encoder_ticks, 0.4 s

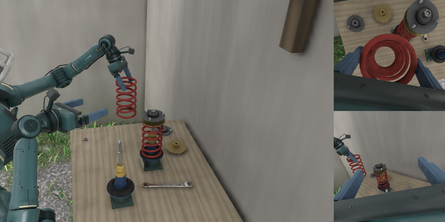R joints 67 62 -13 137 -108 66 32, 407 -183 517, 84 54 -7, 55 -83 11, 110. L joints 89 37 -45 71 -108 105 0, 602 277 371, 39 -20 -90, -45 -89 1, 99. Torso joints 301. Base. Camera 362 -1066 1005, 27 83 -49, 96 -28 6
2806,2753,1900,3607,822,2803,2411,110,3061,2472,1536,2860,818,3243,2053,99,301,0,0,2048

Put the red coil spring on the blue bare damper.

2797,2757,1906,3611,823,2798,2411,110,3248,2409,1404,2767,931,3254,2075,89,303,0,0,2048
